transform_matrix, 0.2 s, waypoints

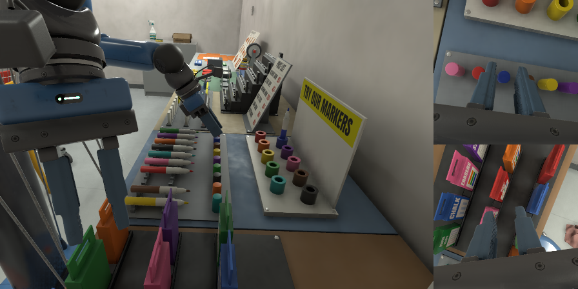R 352 -379 175, 22 -38 -90, -86 -50 0, 27. L 465 88 63, 57 0 -82, 0 -100 0, 27. Base. Camera 453 -543 346, 2 88 -47, 100 0 5
right matrix: 0.452 -0.864 0.221 0.352 -0.777 -0.503 -0.379 -0.379 0.439 -0.001 -0.899 0.175; gripper: 0.027
left matrix: 0.819 0.004 0.574 0.465 0.004 -1.000 0.001 0.088 0.574 0.001 -0.819 0.063; gripper: 0.027
base: 0.000 0.000 0.000

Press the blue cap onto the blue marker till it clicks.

left matrix: 0.819 0.005 0.574 0.466 0.005 -1.000 0.002 0.088 0.574 0.001 -0.819 0.063
